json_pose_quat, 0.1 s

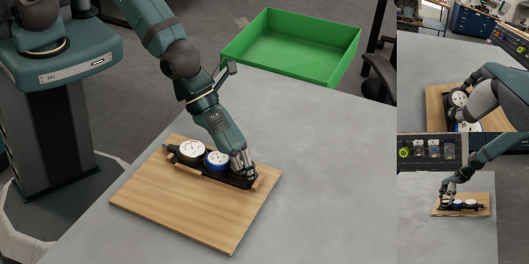R 722 133 50, 10 34 -94, 96 -28 0, 28, tips 15 18 124, 15 77 126, 6 43 72. Camera 1266 -374 726, -63 46 -63, 59 81 0
{"arm": {"position": [0.722, 0.133, 0.050], "rotation": [0.107, -0.788, -0.589, -0.145], "gripper": 0.028, "thumb": [0.015, 0.018, 0.124], "index": [0.015, 0.077, 0.126], "middle": [0.006, 0.043, 0.072]}}

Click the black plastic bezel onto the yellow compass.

{"arm": {"position": [0.722, 0.133, 0.051], "gripper": 0.013, "thumb": [0.016, 0.029, 0.122], "index": [0.016, 0.065, 0.124], "middle": [0.006, 0.043, 0.068]}}
